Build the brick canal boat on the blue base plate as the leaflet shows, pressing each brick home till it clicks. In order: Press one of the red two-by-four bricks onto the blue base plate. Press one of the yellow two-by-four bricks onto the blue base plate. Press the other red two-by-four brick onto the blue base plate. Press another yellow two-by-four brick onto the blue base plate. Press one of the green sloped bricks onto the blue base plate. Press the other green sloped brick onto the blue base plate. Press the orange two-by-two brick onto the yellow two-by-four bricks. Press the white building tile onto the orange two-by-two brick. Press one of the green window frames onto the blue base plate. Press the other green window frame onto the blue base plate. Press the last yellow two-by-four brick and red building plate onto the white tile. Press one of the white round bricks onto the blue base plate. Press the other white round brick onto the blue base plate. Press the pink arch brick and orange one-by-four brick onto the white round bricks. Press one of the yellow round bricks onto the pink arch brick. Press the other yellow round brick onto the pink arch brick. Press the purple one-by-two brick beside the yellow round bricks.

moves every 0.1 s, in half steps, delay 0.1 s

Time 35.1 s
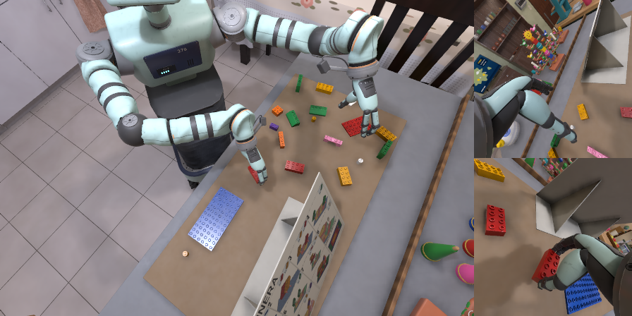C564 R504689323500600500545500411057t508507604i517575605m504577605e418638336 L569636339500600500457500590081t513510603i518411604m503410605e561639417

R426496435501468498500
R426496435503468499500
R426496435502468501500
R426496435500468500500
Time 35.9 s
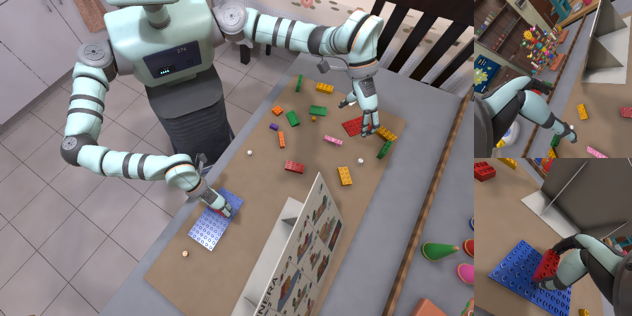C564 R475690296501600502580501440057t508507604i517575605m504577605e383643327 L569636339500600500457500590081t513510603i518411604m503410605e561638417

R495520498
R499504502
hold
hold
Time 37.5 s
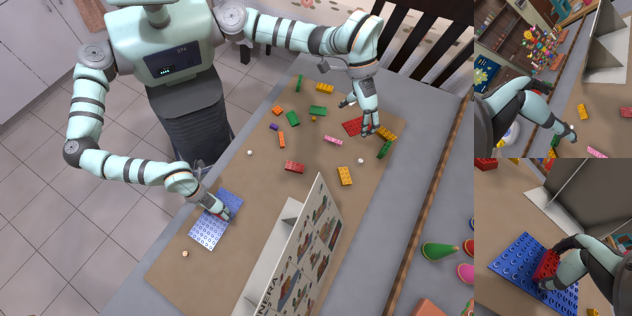C564 R475696296502600502579499439057t507507604i517575605m504577605e383646327 L569636339500600500457500590081t513510603i518411604m503410605e561638417

R497502501
hold
hold
R497506501
R497510501
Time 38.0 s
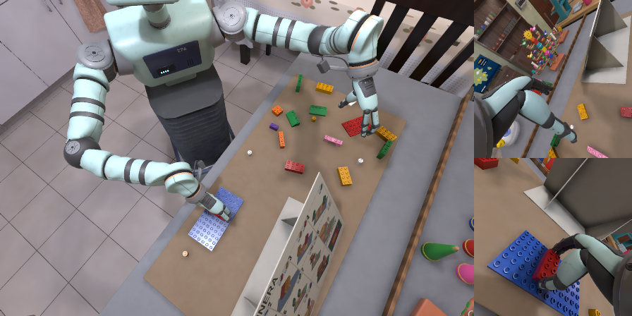C564 R475697296502600502579499439057t507507604i517575605m504577605e383647327 L569636339500600500457500590081t513510603i518411604m503410605e561638417

R497516501
R497520501
R496526500
R496528500
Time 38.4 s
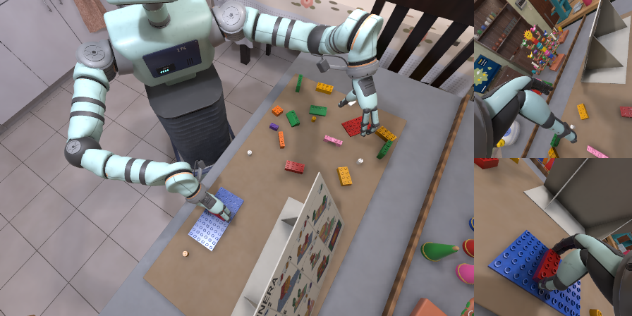C564 R475698296503600501579499439057t507507604i517575605m504577605e383648327 L569636339500600500457500590081t513510603i518411604m503410605e561639417

hold
R496524500
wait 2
R497514501t506525497i499483499m500490499
R497506501t500501500i500500501m500500501
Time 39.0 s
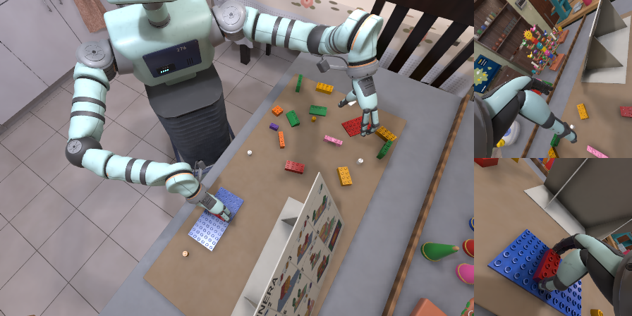C564 R475698296503600501579498439057t507506604i517575605m504577605e383648327 L569636339500600500457500590081t513510603i518411604m503410605e561639417

R497502503500500500500t500499500i500501500m500501500
R497498503t500499500i500502500m500502500
Rt500499500i500502500m500502500
R497492503t500499500i500502500m500503500
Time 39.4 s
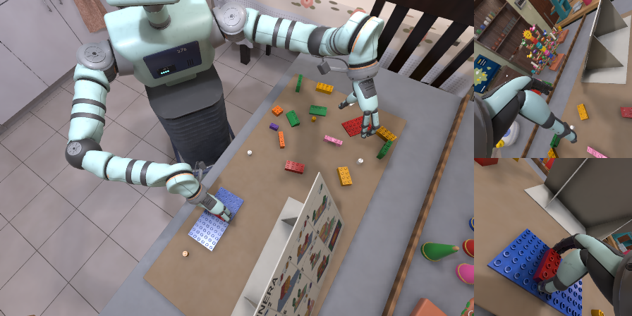C564 R475698296503600501579499439063t507503604i517577605m504579605e383648327 L569637338500600500457500590081t513510603i518411604m503410605e561639417

R498488504t502493499i500507500m500507500
R498480504t504488499i500509499m500510500
R497472501t504492500i500508499
R497468501t504497501i500503500m500503500
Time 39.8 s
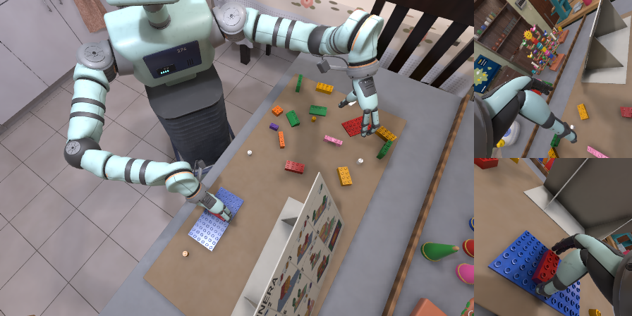C564 R475696296503600501579499439076t509497603i517584605m503586605e383647327 L569636339500600500457500590081t513510603i518411604m503410605e561638417

R499478502i500499501m500499500
R499490502i500496501m500497500
Rm500496500
R497498503t500501500i500498500m500496500
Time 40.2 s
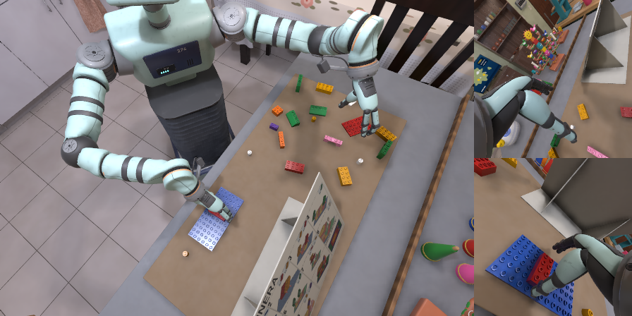C564 R475692296503600501579499439080t512494604i517585605m503587605e383645327 L569636339500600500457500590081t513510603i518411604m503410605e561638417

hold
R495494502 L501500503
R484478502500504500500 L516516509500498500500
R469464502500508500500e475474498 L537534516500496500500
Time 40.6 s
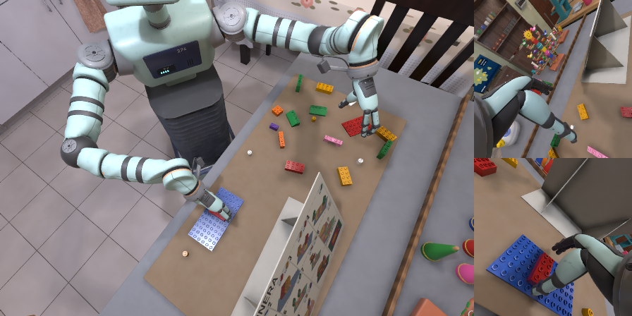C564 R474691296503600501579499438077t512495604i517584605m503584605e381644327 L570637339500600500457500590081t513510603i518411604m503410605e561640418

R436470502500514500500 L555552524500494500500
R405482502500520500500 L566566529500492500500
R393490501499524502500 L569570532501492498500
R391492500501524503500 L571570533501492498500
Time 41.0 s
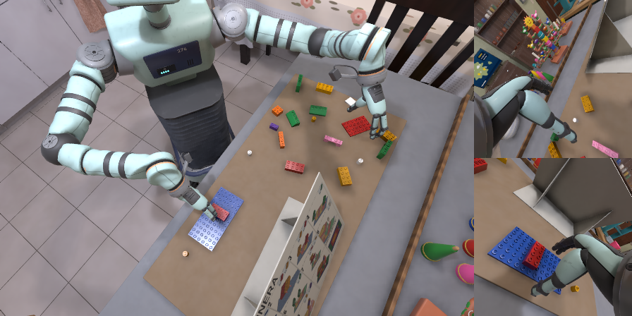C564 R459686296503600500571498429076t512495604i517584605m503584605e365639328 L583650344499600500452499588081t513510603i518411604m503410605e563648427

R391492500501524503500 L572568534500492500500e498542523
R389494499501526503500 L572568534498492499500
R392494498501526503500 L574568535501492498500
R392492498501524503500 L575564537501492498500
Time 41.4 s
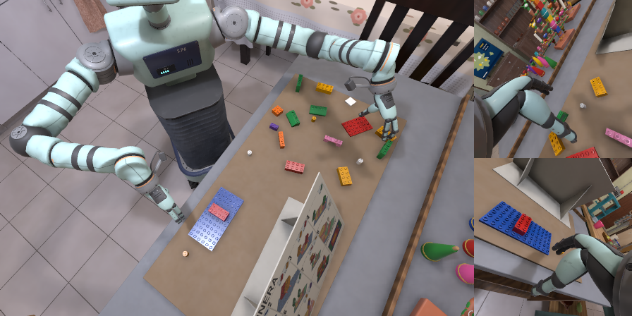C564 R436685296502600500556499417076t512495604i517584605m504584605e346634335 L599666351499600500447500585081t513510603i518411604m503410605e563656433

R389492499501524503500 L574562539501492498500
R395492500501522503500 L574560539501492498500
R415496500501520503500 L576558542499492497500
R439500499501516503500 L572558540499492497500
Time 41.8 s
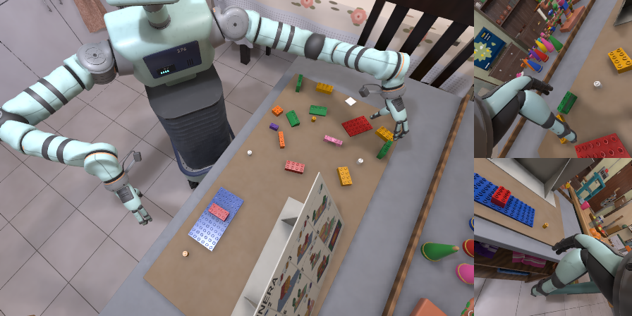C564 R413684296501600499541499409076t512495604i517584605m503584605e332629345 L617680360500600500442499582081t513510603i518411604m503410605e563659435

R467500501 L549554528
R488500501 L524546515501498498500
L508526506
R497498501 L499506502500498500500
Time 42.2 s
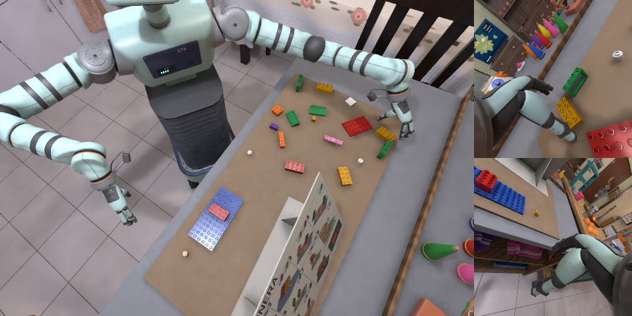C564 R407684296500600500536500407076t512495604i517584605m503584605e330628347 L626692365500600501440500580081t513510603i518411604m503410605e562661435

hold
L497494501
hold
L497498501t500498501i500502501m500503500
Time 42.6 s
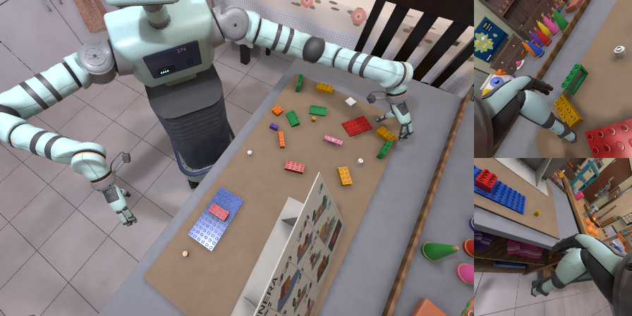C564 R407684296500600500536500407076t512495604i517584605m504584605e330628347 L627692365500600501439500579081t513510603i518411604m503410605e562661434

L498510499t500495501i500505501m500505500
L499522497t500496501m500505500
L501526498498500499500t500494500i500505500m500505500
L498524499t500494500i500505500m500505500
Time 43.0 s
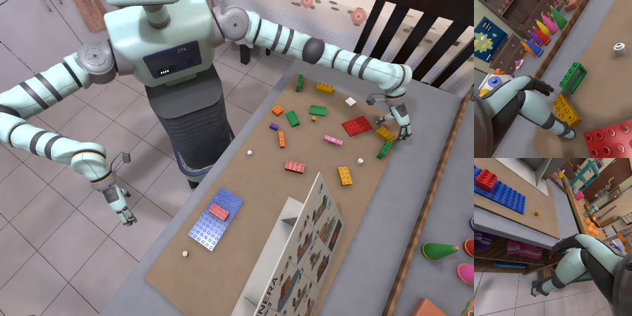C564 R407684296500600500536500407076t512495604i517584605m504584605e330628347 L627696365500600500439500579078t513506604i518416605m504415605e561663434

L497514501i500505500m500505500
Lt500495500i500505500m500505500
Lt500494500i500505500m500505500
L497496503t500494500i500505500m500505500
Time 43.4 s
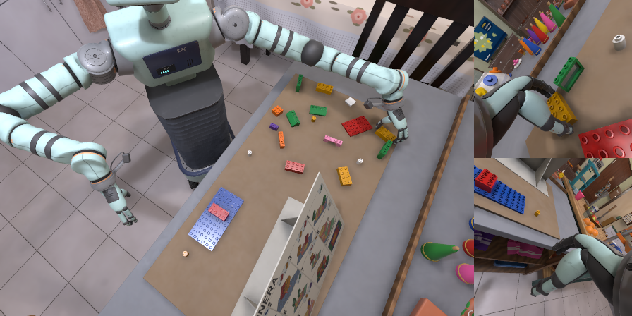C564 R407684296500600500536500407076t512495604i517584605m504584605e330628347 L627699364500600500439500580066t513500604i518422605m504421605e561664434

Lt500498500i500501500m500505500
Lt500498500i500501500m500501500
Lt500480499i500512500m500505500
Lt502463494i499523498m500511499
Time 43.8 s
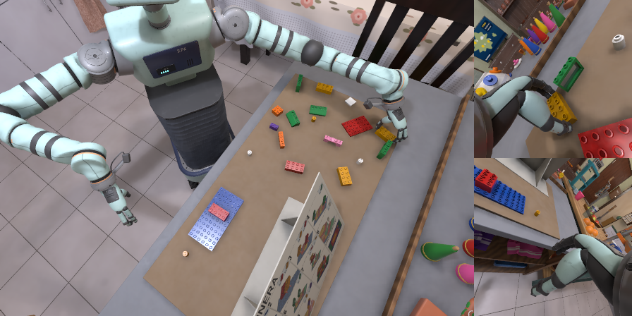C564 R407684296500600500536500407076t512495604i517584605m504584605e330628347 L627699364500600500439500580061t513498604i518424605m504424605e561664434

L497492501t504452487i499531495m500516498
L497486501i499532494m500517497
L499478502t504454486i500533494m500518497
L497472503t504454485
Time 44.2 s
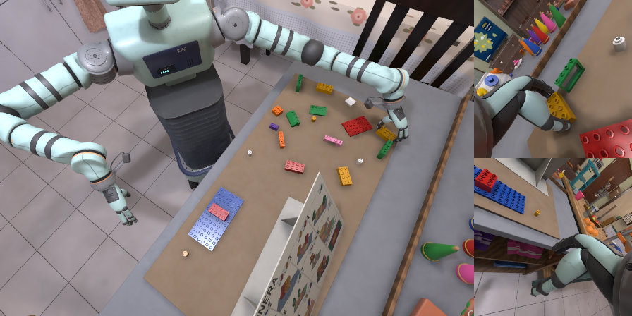C564 R407684296500600500536500407076t512495604i517584605m504584605e330628347 L627698364500600500439500580057t513494605i517425605m503424605e561664434

L497464503
L497460501
L497472501
hold
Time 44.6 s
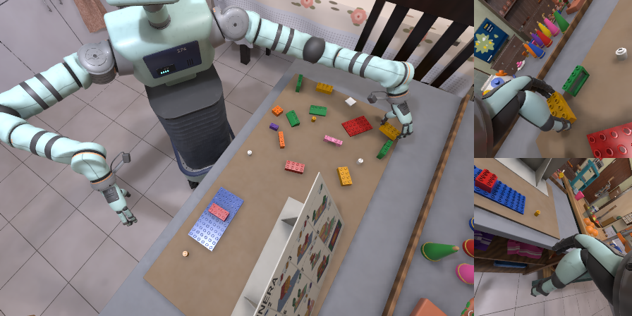C564 R407684296500600500536500407076t512495604i517584605m504584605e330628347 L627691364500600500439500580057t513494605i518425605m503424605e562660434

hold
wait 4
L499498502
hold
hold
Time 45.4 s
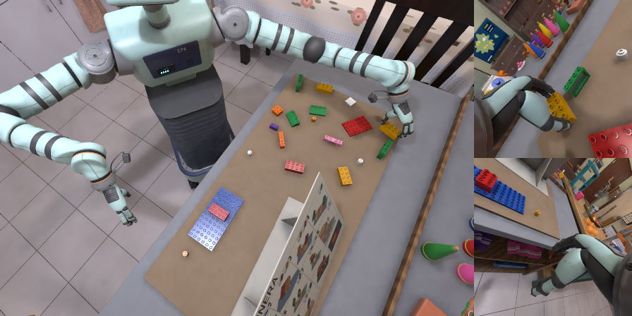C564 R407684296500600500536500407076t512495604i517584605m504584605e330628347 L627691364500600500439500580057t513494605i518425605m503424605e562660434

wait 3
Lt503454485
Lt502454485
Lt501453485
hold
hold
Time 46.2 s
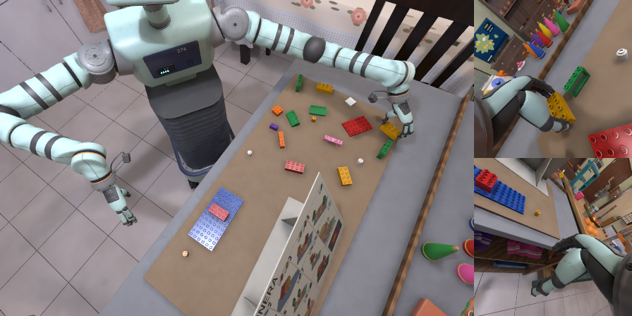C564 R407684296500600500536500407076t512495604i517584605m503584605e330628347 L627691364500600500439500580057t509494604i518425605m504424605e562660434

hold
hold
L491470500
L478446495500498500500
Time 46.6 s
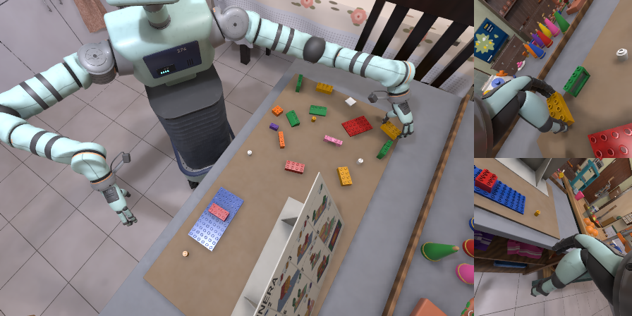C564 R407684296500600500536500407076t512495604i517584605m504584605e330628347 L627691364500600500439500580057t507494604i519426605m504424605e562660434

L453440482500496500500
L428442470500494500500
L414448462500492500500
L411454459500492500500
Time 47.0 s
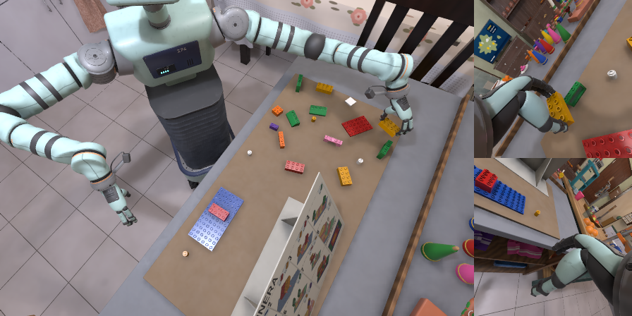C564 R407684296500600500536500407076t512495604i517584605m504584605e330628347 L618680360501600500437500578057t507494604i519426605m504424605e563659436

L412458457499492502500
L415462456499494502500
L429472462501494503500
L449482473
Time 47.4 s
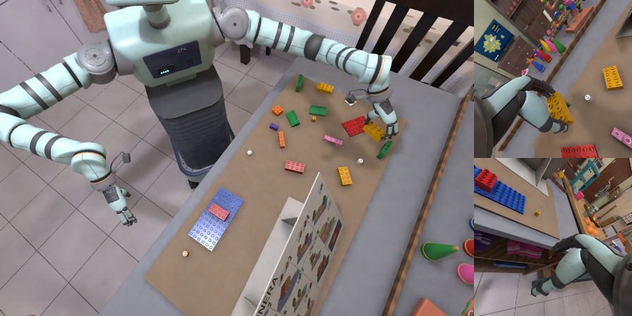C564 R407684296500600500536500407076t512495604i517584605m504584605e330628347 L597671350501600500432500573057t507494604i519426605m504424605e562657431

L472488485
hold
hold
hold
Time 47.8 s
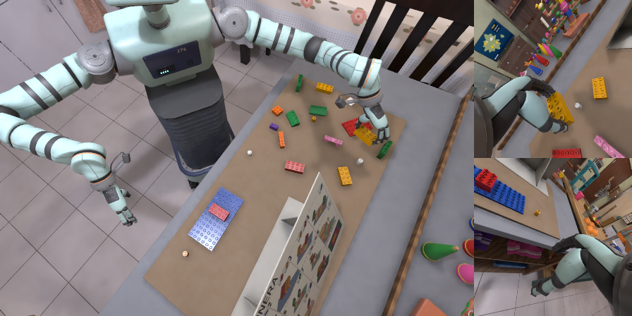C564 R407684296500600500536500407076t512495604i517584605m504584605e330628347 L592669347500600501431500573057t507494604i519426605m504424605e562657429

hold
hold
B499492500
B498478501
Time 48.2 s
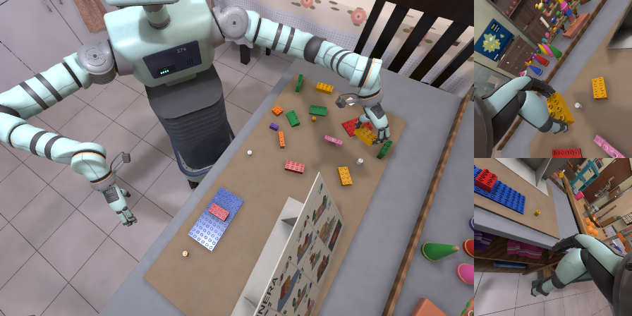C564 R407684296499600500536500407076t512495604i517584605m504584605e329628346 L592670347499600501431499573057t507494604i519426605m504424605e561657429

B497463502
B495452502
B494446502
B495445502
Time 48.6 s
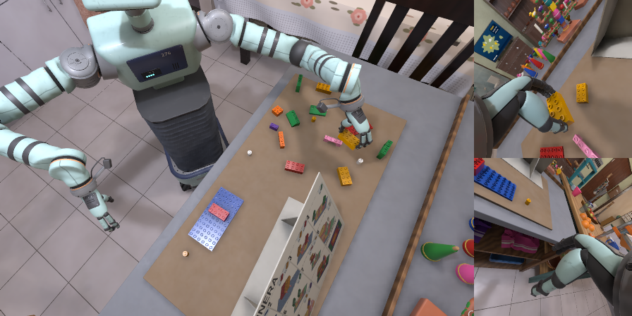C564 R387684290500600500537500407076t512495604i517584605m504584605e310628341 L572669342500600501431500572057t507494604i519426605m504424605e542657425

B495448502
L505504502500498500500 B496456502
B497468501
L507500505 B498482500
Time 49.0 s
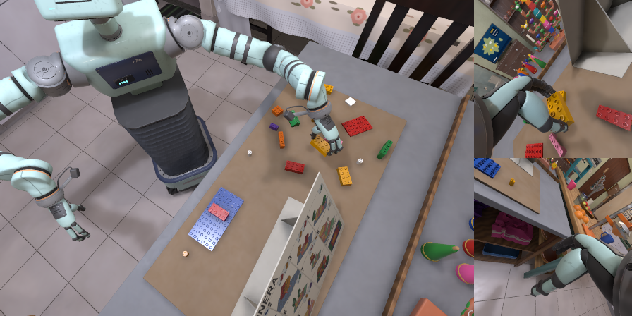C564 R369685284500600500537500407076t512495604i517584605m503584605e293628334 L553668337501600501430500571057t507494604i519426605m504424605e523657420

hold
hold
hold
hold
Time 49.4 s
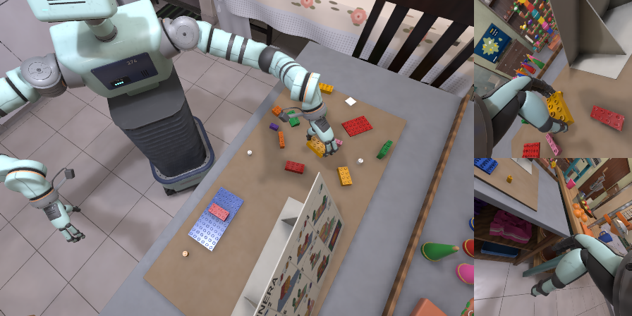C564 R369684285499600500538500407076t512495604i517584605m504584605e291628334 L554670338500600501430499571057t507494604i519426605m504424605e522657420

hold
hold
hold
hold
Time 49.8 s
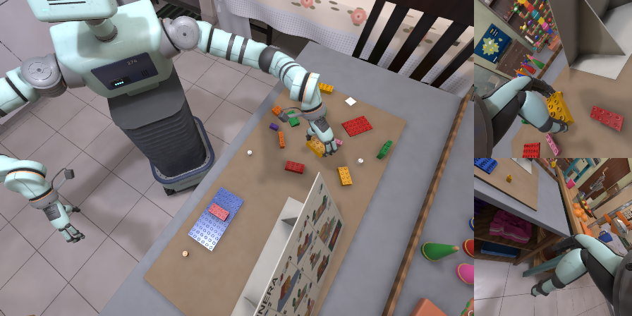C564 R368684284500600500537500407076t512495604i517584605m504584605e291628334 L553669337500600501430500571057t507494604i519426605m504424605e522657420

L478496490500498500500
L452496475500496500500
L430500461500494500500
L413506453500492500500
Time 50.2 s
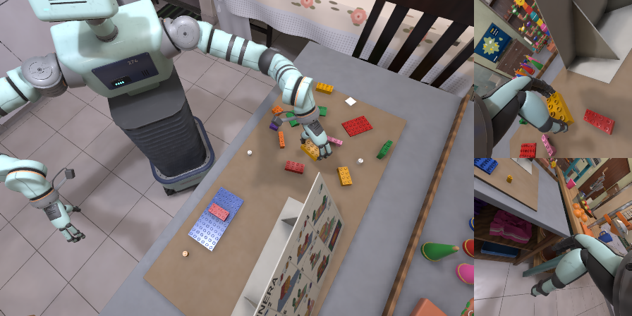C564 R369684284500600500537500407076t512495604i517584605m504584605e291628334 L544669332500600501428500569057t507494604i519426605m504424605e521657415

L408508451497490501500
L410510452497492501500
L412512452500492500500
L412514451500492500500
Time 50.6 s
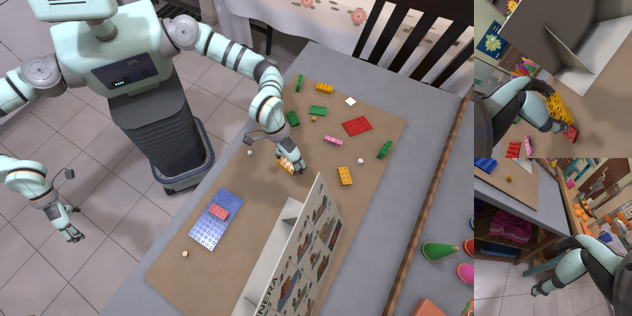C564 R369684284500600500537500407076t512495604i517584605m504584605e291628334 L527672322501600500424500565057t507494604i519426605m504424605e518659407

L411514450499492502500
L411514450499492502500
L412514451499492502500e446514433
L412516451497492501500
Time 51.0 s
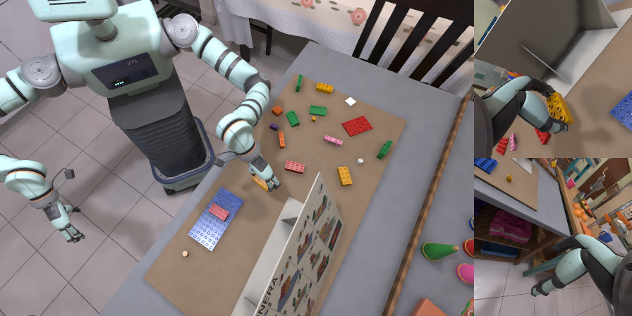C564 R368684284500600500537500407076t512495604i517584605m504584605e291628334 L505676309500600500419500559057t507494604i519426605m504424605e506662389

L412516451498490499500
L412516451500490500500
L412516451499492502500
L414518451497492501500
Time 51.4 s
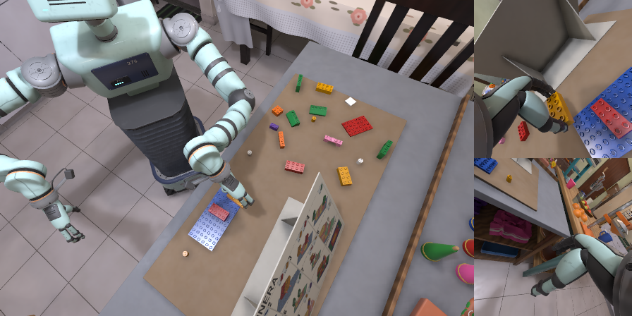C564 R368684284500600500537500407076t512495604i517584605m504584605e291628334 L485681298500600500415500553057t507494604i519426605m504424605e492662376

L417522450498492499500
L424526454498492499500
L449534471498494499500
L479538489
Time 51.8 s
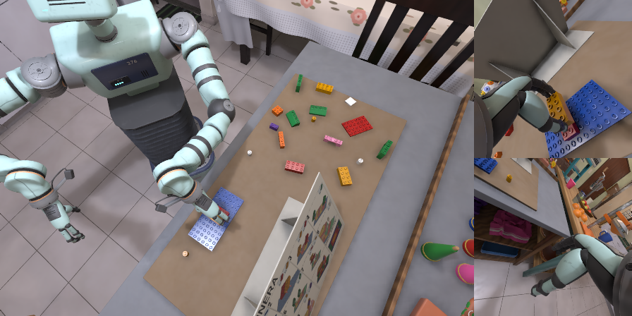C564 R368684284500600500537500407076t512495604i517584605m504584605e291628334 L470686288501600500412501548057t507494604i519426605m504424605e479661368

L496524500
L502506505499500502500
hold
hold
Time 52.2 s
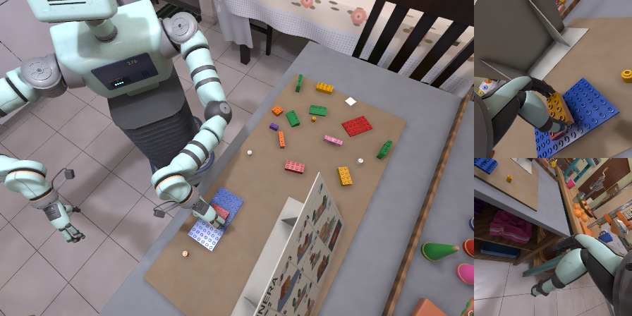C564 R368684284500600500537500407076t512495604i517584605m503584605e291628334 L469691287500600499412501548057t507494604i519426605m504424605e476662367

L501496503
hold
L501500503498498499500
L501506503498496499500
L503510503497496501500
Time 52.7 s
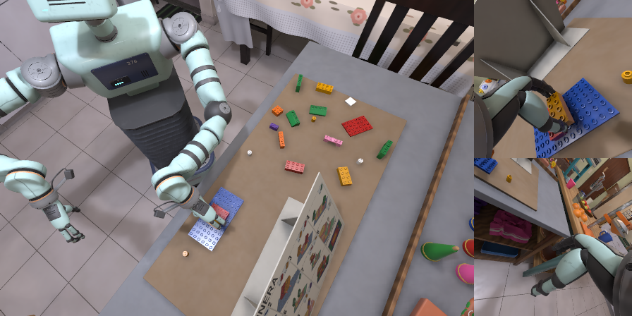C564 R368684284500600500537500407076t512495604i517584605m504584605e291628334 L469692287501600499411501546057t507494604i519426605m504424605e476662367

L504510506
L503510508
L502510505
L501510503
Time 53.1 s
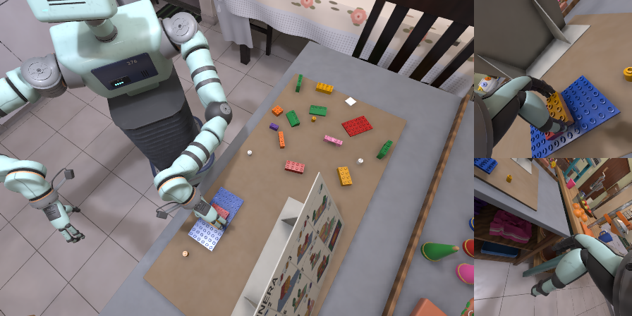C564 R368684284500600500537500407076t512495604i517584605m504584605e291628334 L469695287500600498411501546057t507494604i519426605m504424605e477664368

L500510504
L500506504
hold
hold
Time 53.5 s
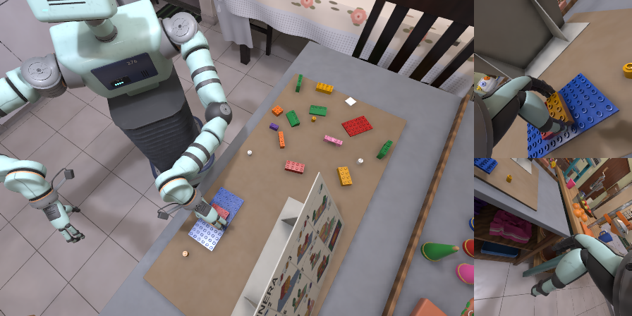C564 R368684284500600500537500407076t512495604i517584605m504584605e291628334 L469697287500600498411501545057t507494604i519426605m504424605e476665368

L501504503
L501510503
L501514503
L501520503e500500500
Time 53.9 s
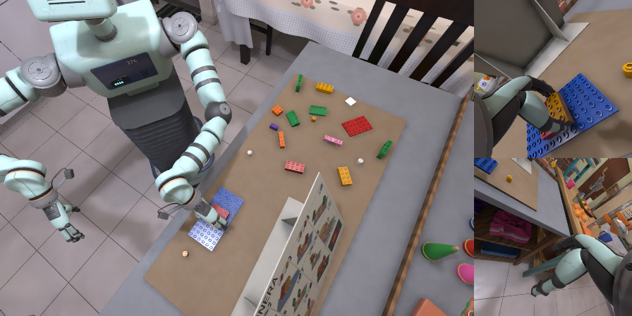C564 R368684285500600500537500407076t512495604i517584605m504584605e291628334 L469697287501600498411502545057t507494604i519426605m504424605e476665368

L501524503
L503524503
L503524503
hold
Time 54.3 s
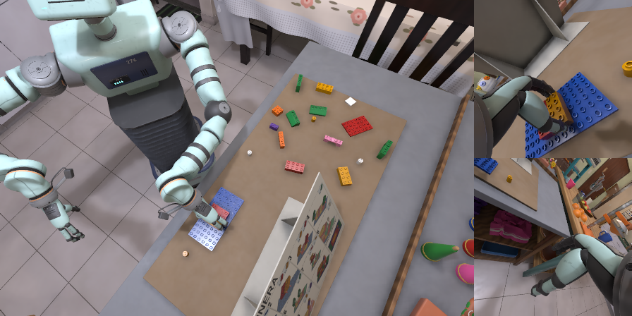C564 R368684285500600500537500407076t512495604i517584605m504584605e291628334 L469698287501600497411502545057t506494604i519426605m504424605e476664368

hold
L501514503t506475497i499517499m500510499
L501506503500500500500t500499500i500500501m500500501
L501502503t500501500i500499500m500499500
L500498504t500501500i500498500m500498500
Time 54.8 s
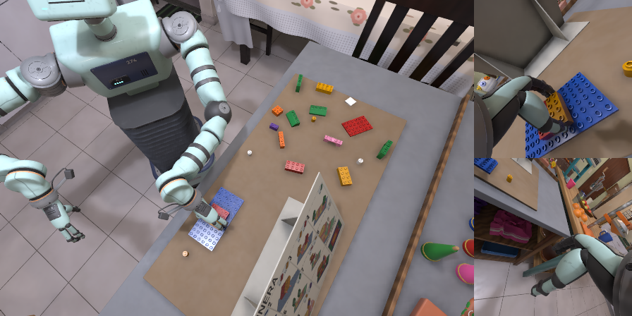C564 R368685284500600500537500407076t512495604i517584605m504584605e291628334 L469698287501600497411502545060t506496604i519424606m504423605e477665368

L500492504t500501500i500498500m500498500
L499490506i500497500m500497500
L499486506t503507499i500492500m500492500
L500482504t505511500i499490499m500490500
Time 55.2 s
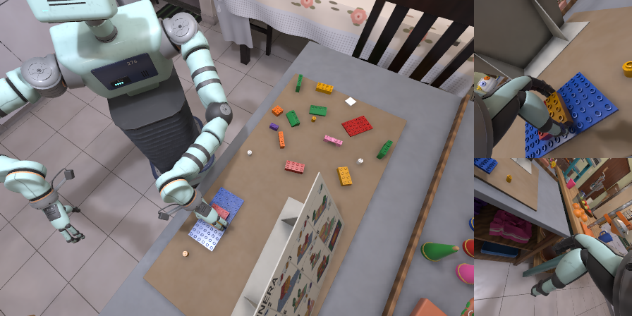C564 R368684284500600500537500407076t512495604i517584605m504584605e291628334 L469698287501600497411502545065t506498604i519421606m504420605e477665369

L501472503t505508500
L501466503t504503501i499498500m500497500
L501476503t502499501i500502501m500501500
Li500503501m500503500
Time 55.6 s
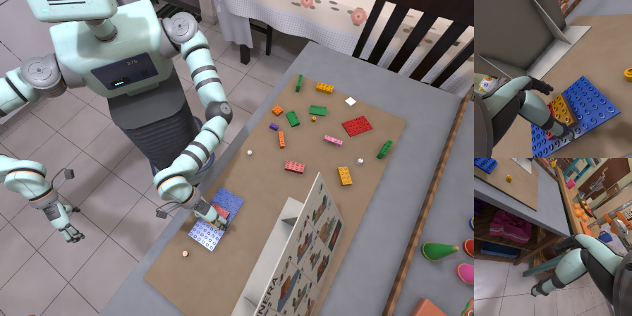C564 R368684284500600500537500407076t512495604i517584605m504584605e291628334 L469692287501600497411502545081t512507604i518413605m504411605e477663368

Lt501498500i500503500m500504500
hold
Lm500502500
hold
